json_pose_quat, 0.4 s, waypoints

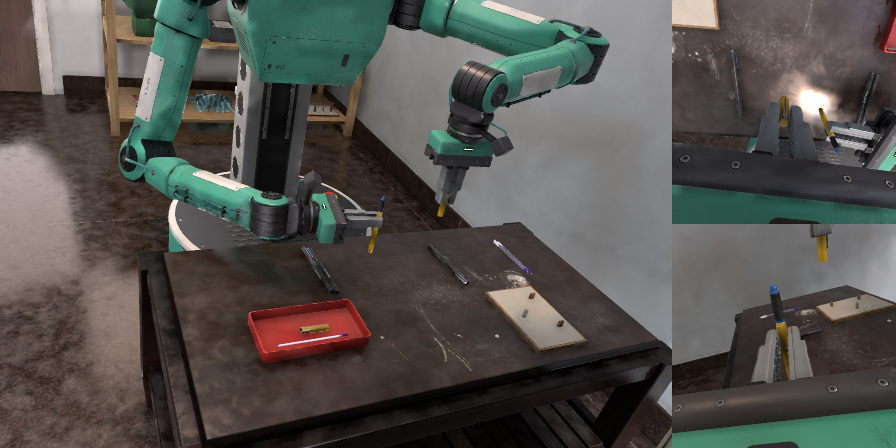R 472 39 112, 16 99 -1, 99 -16 -1, 9. L 550 129 205, 0 0 -100, -11 -99 0, 10. Base. Camera 1274 -465 641, -76 40 -51, 37 91 17
{"right": {"position": [0.472, 0.039, 0.112], "rotation": [0.459, -0.544, -0.455, -0.536], "gripper": 0.009}, "left": {"position": [0.550, 0.129, 0.205], "rotation": [0.001, 0.998, -0.055, -0.001], "gripper": 0.010}, "base": [0.000, 0.000, 0.000]}

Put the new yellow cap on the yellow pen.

{"right": {"position": [0.472, 0.038, 0.112], "rotation": [0.458, -0.544, -0.455, -0.535], "gripper": 0.000}, "left": {"position": [0.483, 0.058, 0.221], "rotation": [0.003, 0.997, -0.079, -0.008], "gripper": 0.000}}
